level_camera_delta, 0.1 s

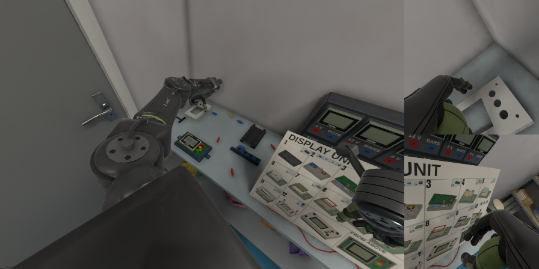R 367 395 66, 0 100 0, 100 0 -7, 19, tips 15 30 124, 24 64 125, 6 64 125, -10 41 66, -22 39 59. L -22 557 734, -2 100 1, 79 2 -62, 96, tips 15 12 123, 24 -106 124, 6 -106 125, -10 -40 66, -22 -39 60. Base. Head 53 49. Camera 597, 0 75 66, 100 0 0

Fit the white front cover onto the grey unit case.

R500500500500500500499t500500500i500500500r500500500l500500499 L501518500500501501500t500500500i500500500m500500500r500500500l500500500 B500500500 E499500
